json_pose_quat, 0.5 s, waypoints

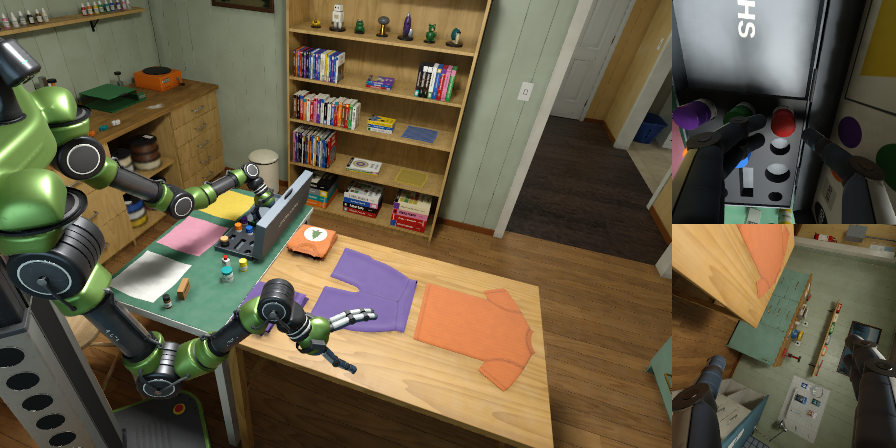R 624 -415 1121, 91 -27 -31, 38 26 89, 126, tips 0 -75 146, 12 74 147, -12 74 147. L 656 466 871, 0 0 -100, 71 -70 0, 39, tips 0 29 146, 12 -27 147, -12 -28 146. Base. Camera 274 -916 1895, 38 72 -58, 90 -43 6
{"right": {"position": [0.624, -0.415, 1.121], "rotation": [0.524, 0.551, 0.594, 0.261], "gripper": 0.126, "thumb": [0.000, -0.075, 0.146], "index": [0.012, 0.074, 0.147], "middle": [-0.012, 0.074, 0.147]}, "left": {"position": [0.656, 0.466, 0.871], "rotation": [0.001, 0.923, 0.384, 0.001], "gripper": 0.039, "thumb": [0.000, 0.029, 0.146], "index": [0.012, -0.027, 0.147], "middle": [-0.012, -0.028, 0.146]}, "base": [0.000, 0.000, 0.000]}

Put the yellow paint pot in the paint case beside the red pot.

{"right": {"position": [0.624, -0.416, 1.121]}, "left": {"position": [0.492, 0.350, 0.895], "rotation": [0.000, 0.907, 0.422, -0.002], "gripper": 0.040, "index": [0.012, -0.028, 0.147]}}
